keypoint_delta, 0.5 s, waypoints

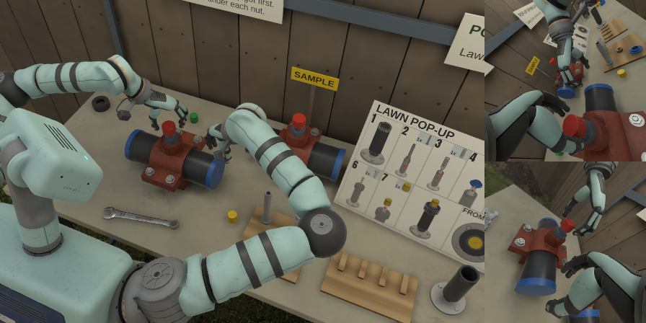R -63 861 738, 0 100 0, -59 0 81, 50, tips 12 8 104, 20 71 105, 6 71 105. L -193 819 796, -2 100 4, -97 -1 -25, 49, tips 13 -8 105, 20 -70 106, 5 -71 106. Base. Camera 1018, 0 77 63, 100 1 0

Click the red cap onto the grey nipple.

R500500500498500504503500496t500500500i500500500m500500500 L498500504505501492505500491t500501500i500500500m500500500 B500500500
